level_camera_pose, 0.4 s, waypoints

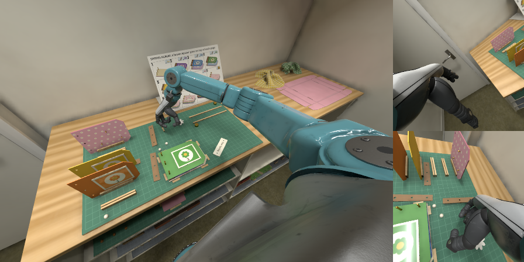R -116 447 436, 28 90 -34, -88 38 27, 21, tips 16 20 107, 17 69 108, 6 43 75. L -504 159 -102, 0 100 0, 60 0 -80, 96, tips 15 12 123, 21 -106 124, 4 -106 125. Base. Head -37 47. Camera 522, 0 73 68, 100 0 0
R471612359528590466412538527021t500500500i500500500m500500500 L374540224500600500560500420096t500500500i500500500m500500500 B500500500 E500500

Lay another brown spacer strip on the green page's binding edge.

R455615362529596495404528492016t501505499i500498500m500500499
